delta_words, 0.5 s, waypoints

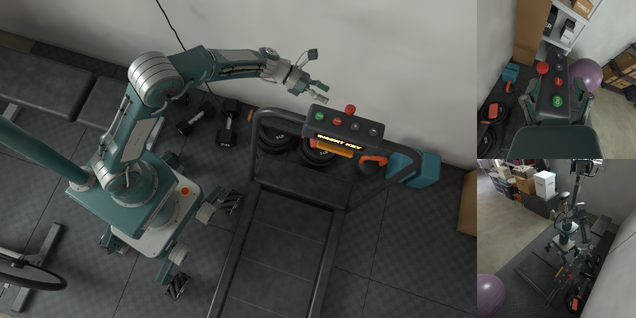R 249 921 501, 89 26 -37, -22 -47 -85, 52. Base. Camera 2000, -1 95 31, 100 1 0

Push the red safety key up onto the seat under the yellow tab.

R right 50 down 31 away 35 tipnear 1 cw 22 tipright 19 close 3 B500500500
